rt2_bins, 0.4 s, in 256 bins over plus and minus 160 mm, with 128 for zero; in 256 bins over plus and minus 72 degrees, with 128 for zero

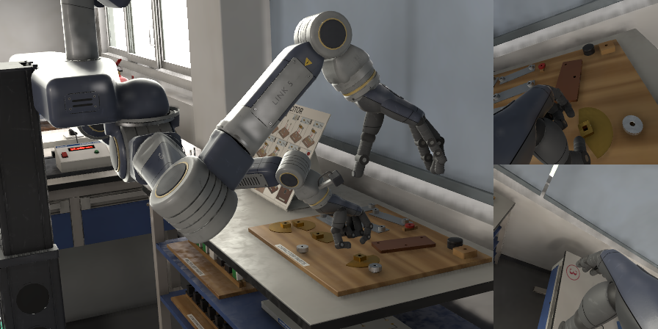R 401 -492 359, 0 0 -100, 97 -26 0, 96, tips 15 -12 123, 21 106 124, 4 106 125, -13 107 122, -28 104 102. L 606 -31 41, 7 -30 -95, -97 -25 0, 19, tips 17 -23 107, 17 -70 108, 6 -44 74, -10 -40 66, -21 -39 59. Base. Camera -241 -1439 651, 37 90 -24, 92 -39 -5

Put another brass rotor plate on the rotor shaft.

0 128 128 128 128 128 128 0 128 128 128 128 128 128 128 128 128 128 128 128 128 128 128 130 125 123 128 128 128 205 128 128 128 128 128 128 128 128 128 128 128 128 128 128 128 128 128 128
